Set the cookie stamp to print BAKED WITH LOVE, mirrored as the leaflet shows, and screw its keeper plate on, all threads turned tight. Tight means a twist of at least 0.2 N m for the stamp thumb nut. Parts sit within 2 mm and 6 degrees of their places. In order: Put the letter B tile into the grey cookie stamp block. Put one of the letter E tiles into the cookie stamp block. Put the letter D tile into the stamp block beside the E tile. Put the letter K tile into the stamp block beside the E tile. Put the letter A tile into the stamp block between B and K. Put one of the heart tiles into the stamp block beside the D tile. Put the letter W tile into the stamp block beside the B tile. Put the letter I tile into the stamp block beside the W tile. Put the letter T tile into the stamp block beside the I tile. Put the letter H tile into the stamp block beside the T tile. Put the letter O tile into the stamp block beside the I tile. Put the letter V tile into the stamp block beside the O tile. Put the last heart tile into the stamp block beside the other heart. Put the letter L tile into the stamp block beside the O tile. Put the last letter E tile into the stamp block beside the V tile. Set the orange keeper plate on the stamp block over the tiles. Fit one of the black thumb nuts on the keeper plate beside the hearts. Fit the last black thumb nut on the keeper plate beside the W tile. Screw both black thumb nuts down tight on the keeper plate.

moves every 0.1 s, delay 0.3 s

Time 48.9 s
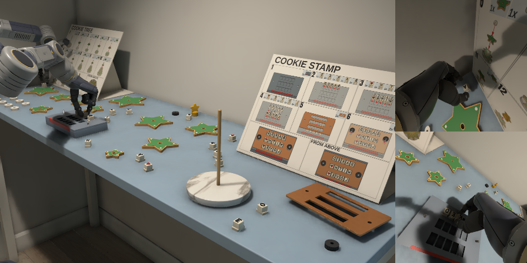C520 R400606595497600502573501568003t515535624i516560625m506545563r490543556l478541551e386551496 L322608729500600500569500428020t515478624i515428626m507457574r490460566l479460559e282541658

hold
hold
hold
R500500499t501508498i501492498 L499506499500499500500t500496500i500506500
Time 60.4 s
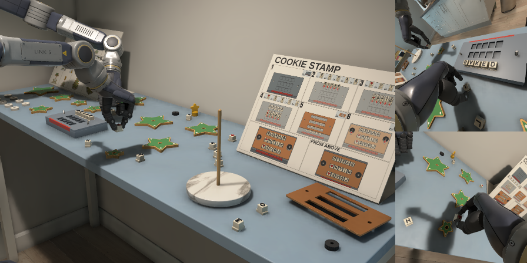C520 R437596537496600502581502559004t515533624i517558625m507545563r490542556l478542551e379534452 L418608602500600500501500600021t515478624i515428625m506457574r491460566l479461560e353531648

R461500546501497502500e511515529
R461499546501497502500e511515532
R461499545500497502500e510514535
R461500545500497502500e510513538
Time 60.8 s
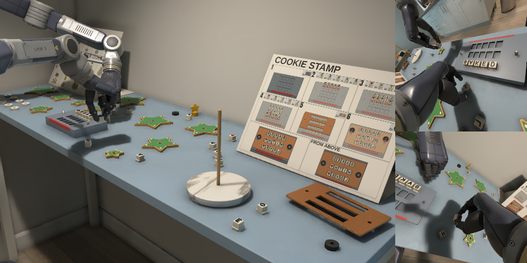C520 R422596555493600502578504562004t515533624i517558625m507545563r490543556l478542551e382539460 L418608602500600500501500600021t515478624i515428625m506457574r491460566l479461560e353531648

R461500545501497501500e509511541
R461500545501497501500e508509543
R463500544501497501500e506507544
R465503540501497502500e503506542
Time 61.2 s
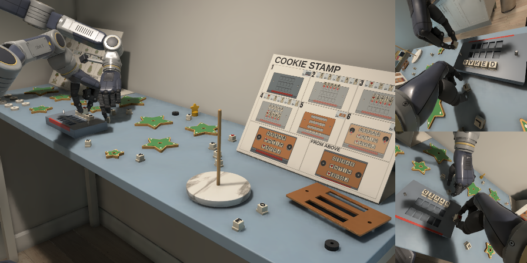C520 R403596577490599503575506566004t515533624i517558625m507545563r490543556l478542551e387546479 L418608602500600500501500600021t515478624i515428625m506457574r491460566l479461560e353531648

R475508528t503516495
R485512516
R493509506
R497503501
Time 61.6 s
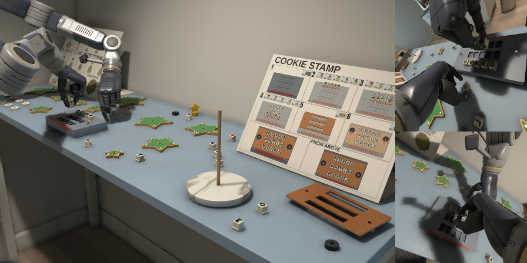C520 R389597594488599502572507569004t515533624i517558625m507545563r490543556l478542551e388549496 L418608602500600500501500600021t515478624i515428625m506457574r491460566l479461560e353531648

hold
hold
hold
hold
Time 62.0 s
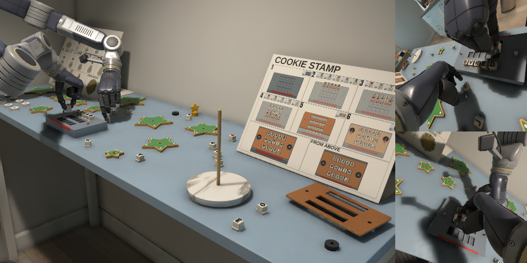C520 R388600596488599503572507569004t516533624i517558625m507545563r490543556l478542551e387550498 L418608602500600500501500600021t515478624i515428625m506457574r491460566l479461560e353531648

hold
R500500498
hold
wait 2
R499506499499501499500
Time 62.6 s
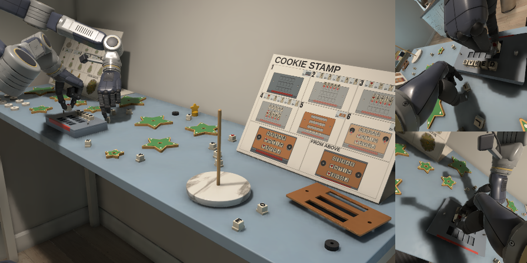C520 R388600596488599503572507569004t516533624i517558625m507545563r490543556l478542551e387550497 L418608602500600500501500600021t515478624i515428625m506457574r491460566l479461560e353531648

R499512499499503498500
R498511499499502498500
R499507499
R502504499
R503501499500500499500
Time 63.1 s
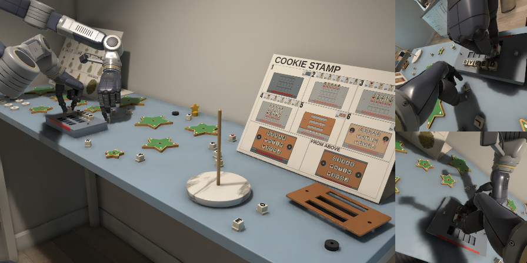C520 R388603596489599502574506567004t516533624i517558625m507545563r490543556l478542551e386552498 L418608602500600500501500600021t515478624i515428625m506457574r491460566l479461560e353531648

R500500500499500495500
R496501500498500491500
R494503500498500491500
R495503500499500494500e500499505
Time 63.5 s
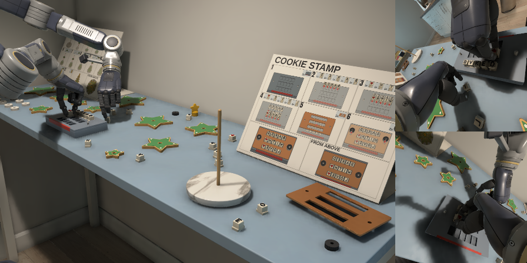C520 R389605596492600502574505567004t516533624i517558625m507545563r490543556l478542551e386552499 L418608602500600500501500600021t515478624i515428625m506457574r491460566l479461560e353531648

hold
hold
hold
hold
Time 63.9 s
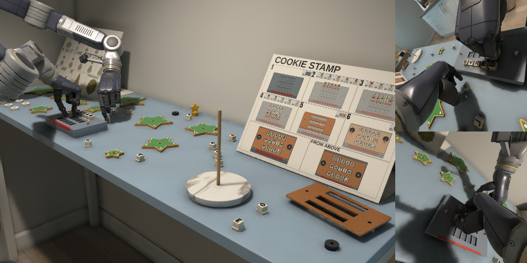C520 R388606596502600499574499567004t516533624i517558625m507545563r490543556l478542551e385553501 L418608602500600500501500600021t515478624i515428625m506457574r491460566l479461560e353531648

R498500499t503512497i501487496 L499506499t500497500i500504500
R498500498t501504499i500496499 L499512498t500496500
R498499498t500499500i500501500 L499510497t500496500i500504500
R498497498t500497500i501501500 L500504498t500496500i500504500
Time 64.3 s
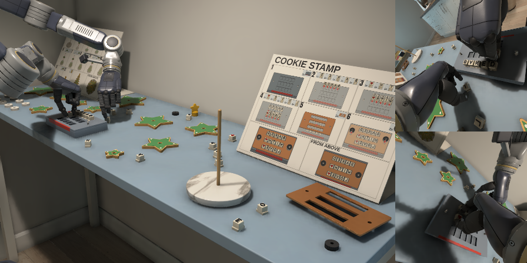C520 R388606596502600499574499567004t516533624i517559625m507545563r490543556l478542551e385552501 L418609602500600500501500600020t515478624i515428625m506457574r491460566l479461560e353531648

R499493498t500496500i500502499 L499501499i500504500
R499488499t500495500i500503499 Lt500497500i500505500
R500483499t500496500i499506499m500499505r500498504l501498502 Lt500497500i500505500
R500480498t500498500i499504500m500499504l501497503 L499499499t500497500i500505500
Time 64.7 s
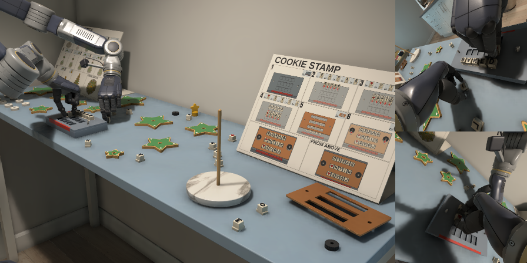C520 R387605595502600499574499567007t516531624i516562626m507545563r490543556l478542551e385552501 L418612602500600500502500600013t515473624i515433625m506457574r491460566l479461560e353533646

R503482489m499500507r500498507l500498505 Lt500497500i500505500
R506486477m500500503r500500504e505495478 Lt500497500i500505500
R510492462m500500502r500500502l501500503e502495461 Lt500496500i501505500
R514497450m500500502r500500502l501500502e496494448 Lt500497499i500504498
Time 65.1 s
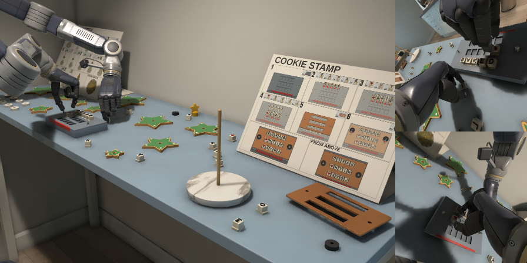C520 R387598595502600499574499567013t515527624i515566625m507544567r490541559l479539554e387551499 L418612602500600500501500600007t515469624i516439626m506457574r491460566l479461560e353533646

R515499445e492489441 L499497499t501491497i502510496m500500498r499500498l500499498
R515499443m500500502r500500502l500500502e489483440 L499495499t502484495i503515494m500500497r500500497l500500497
R515499443m500500502r500500502e487477441 L499488500t502483494i503515494m500500497r500500497
R516500444m500500502e484472444 L499481500i502515494m500500497r500500497l501500497
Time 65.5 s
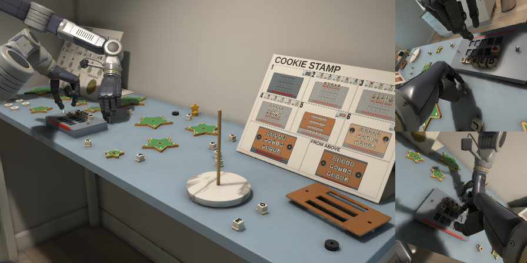C520 R392595580502600500574499567013t515527624i515567625m507544570r490541563l479539557e386549485 L418612602500600500501500600005t515469625i516441626m506457574r491460566l479461560e353533646

R515500446m500500502r500499501e482468449 L499475500i502516494m500500497r500500497
R514500449m500500502e481467456 L498473500m500500497r500500497l501499498
R511499459e484471467 L499473500m500500497r500500497l500500498
R508499470e489477478 L499476500
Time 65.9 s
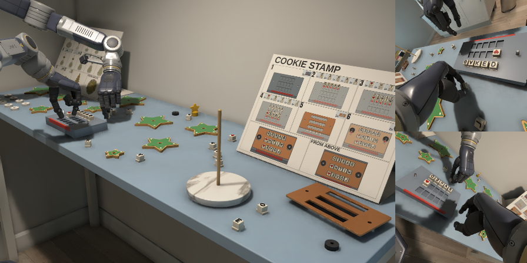C520 R400595553503600500574498567013t515527624i515567625m506543573r490541566l479539559e378536453 L418606601500600500501500600003t515467624i516442625m506457571r490460562l479461556e353529649

R504500484 L499486500m500500497r500499497l500500498
L499495501
Lt502485495m500500497l500499498
Lr499499499
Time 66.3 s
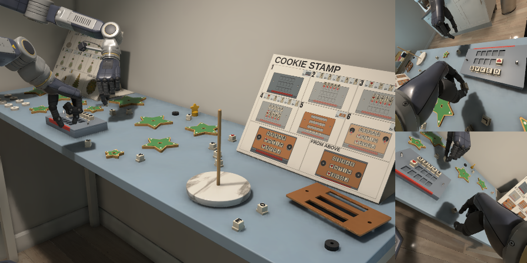C520 R404595537502600500574499567013t515527624i515567625m507543574r490540566l479539559e372528443 L418596601500600500501500600003t515467624i517442625m506456567r491460559l479460554e352526652

hold
Lm500499498r499499499l500499499
hold
R499499501
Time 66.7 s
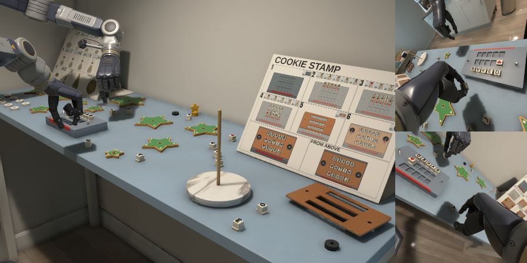C520 R404595536502600499574499567013t515527624i515567625m507543574r490540566l479539559e372527442 L418595601500600500501500600003t515467624i517442625m506456564r490459557l478459551e352525652

Lr500498499
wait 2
B501497504
B503488514
B507476529
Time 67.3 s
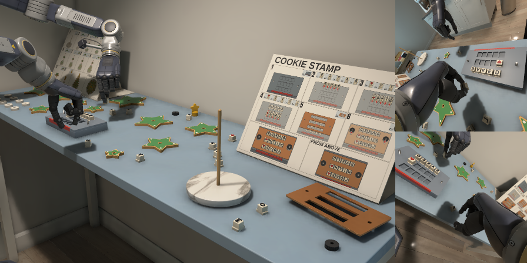C520 R404595536502600499574499567013t515527624i515567625m507543574r490540566l479539559e372527443 L418595601500600500501500600003t515467624i517442625m506455562r490457555l478459550e352525652

B511465543
B514455554
B516448563
B518443569
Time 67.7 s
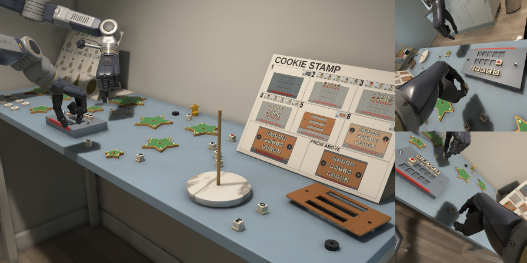C520 R408595538503600499570499572013t515527624i515567625m507543574r490540566l479539559e379527441 L417595603500600500495500600003t515467624i517442625m506455562r490457555l478459550e350525650

B519442571
B518444569
B516449563
B514456555
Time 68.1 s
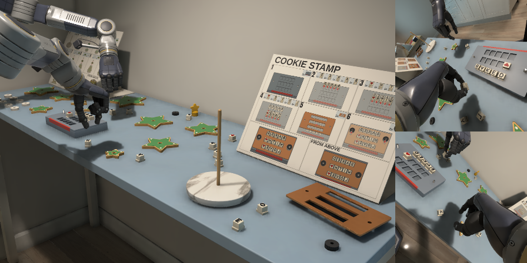C520 R425595538502600500552499585013t515527624i515567625m507543574r490540566l479539559e420527440 L419595605500600500473500596003t515467624i517442625m506455562r490457555l478459550e342525635

Lt503484495 B511465544
B507476530
R496499501 B503488514
hold
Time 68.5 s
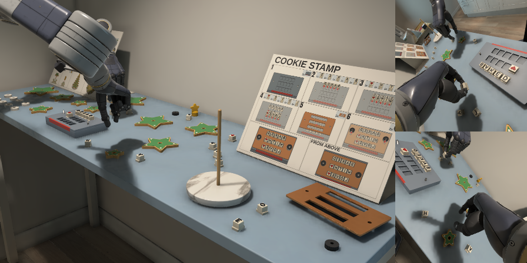C520 R435595542502600500538499592013t515527624i515567625m507543574r490540566l479539559e443527443 L420595607500600500459500591003t515467624i517442625m506455562r490457555l478459550e338525626

hold
hold
hold
hold
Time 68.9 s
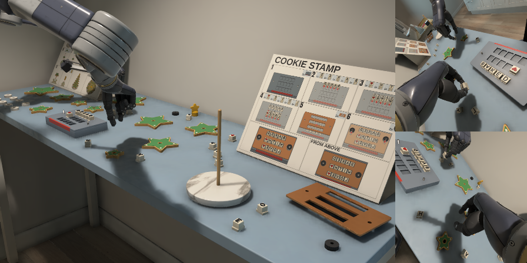C520 R437595544502600500535499594013t515527624i515567625m507543574r490540566l479539559e452527446 L419595608500600500455500589003t516467624i517442625m506455562r490457555l478459550e337525623

R510500495500508500500t500495500i500505500
R519499490500518500500
R529499485500528500500
R538499482500534500500
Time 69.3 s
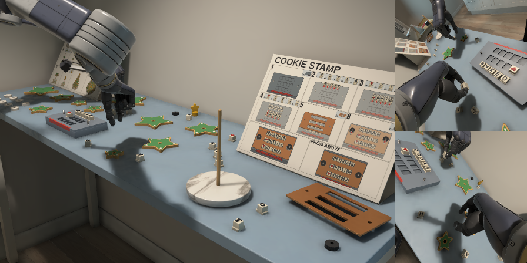C520 R439595543502600500539499592015t515526624i515568625m507543574r490540566l479539559e451528445 L420595608500600500455500589003t516467624i517442625m506455562r490457555l478459550e337525623

R544500479500538500500e482522496
R547500478500541500500e485522503
R547500478500542500500e488523510
R546500478500542500500e493522516
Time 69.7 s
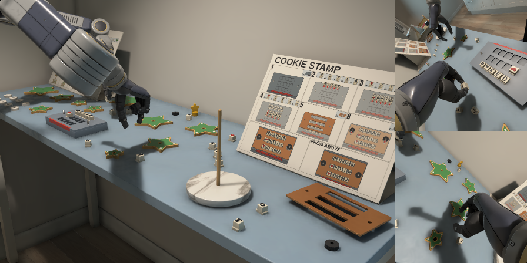C520 R455595535501600499578499563020t515522624i515571625m507543574r490540566l479539559e442537440 L419595608500600500455500589003t516467624i517442625m506455562r490457555l478459550e337525623

R546500478500542500500e498519521
R547500477500542500500e503514526
R547500478500541499500e508509529
R546500478500541499500e513504531
